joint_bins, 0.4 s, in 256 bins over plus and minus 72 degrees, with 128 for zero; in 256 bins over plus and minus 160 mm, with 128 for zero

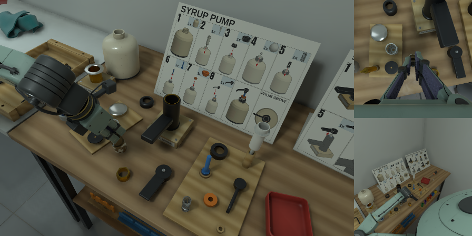R joints -59 93 74 140 -80 -93 103, 626 -65 85, 42 -2 -91, -6 -100 0, 9. Torso joints 621. Camera 384 -428 589, 56 39 -73, 62 -78 5

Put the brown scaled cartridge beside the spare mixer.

128 128 128 128 128 128 128 86 128
